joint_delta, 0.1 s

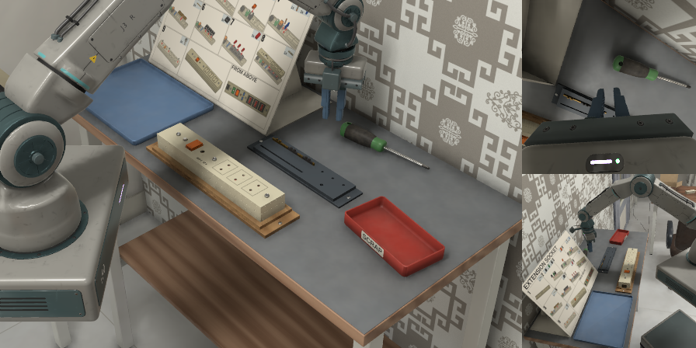R joints -42 52 -9 76 9 53 -44, 553 378 80, -1 1 -100, 97 -26 -1, 16. Torso joints 581. Base. Camera 434 -976 951, -1 80 -60, 100 1 -1

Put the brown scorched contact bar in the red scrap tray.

R459487440540560484660500
